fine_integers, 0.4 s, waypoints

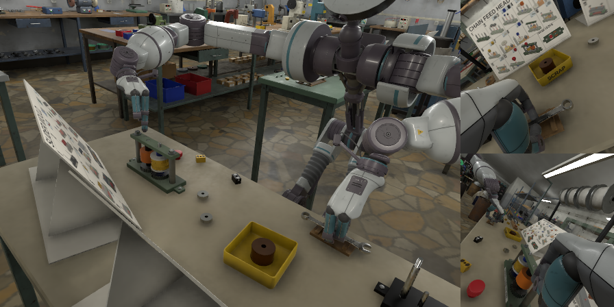R 784 -325 122, 20 41 -89, 39 80 45, 0, tips 30 55 100, 26 60 154, 8 55 93. L 676 279 14, -4 0 -100, -99 -9 4, 0, tips 24 -44 133, 27 -72 135, 9 -54 81. Base. Camera 1280 444 514, -68 -57 -47, -67 74 7
78371,-32531,12191,6666,28825,6874,0,3003,5454,9981,2567,6043,15388,842,5453,9303,67598,27898,1375,23033,-20955,-377,0,2412,-4427,13260,2695,-7242,13454,880,-5439,8055,0,0,0

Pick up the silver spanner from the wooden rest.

78344,-32517,12192,6666,28823,6874,0,2950,5497,9929,2547,5974,15368,826,5419,9365,67562,27876,3715,23027,-20966,-386,0,2540,-5152,12937,2798,-6419,13070,880,-5639,7898,2,-1,-1
